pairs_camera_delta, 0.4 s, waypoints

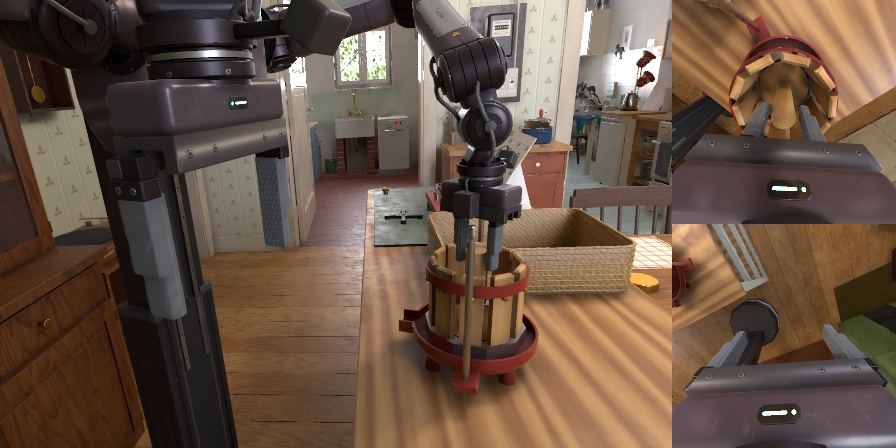R -76 25 297, 6 95 31, -42 31 -85, 110. L 223 54 658, 6 95 31, 62 21 -75, 44. Base. Camera 447, -6 -95 -31

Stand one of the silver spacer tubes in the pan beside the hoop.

R: position x=-1 y=+0 z=+0 rotation rx=-0.1 ry=+0.0 rz=+0.0 | L: position x=+10 y=-42 z=-5 | base forward=+0 left=+0 turn_left=+0.0
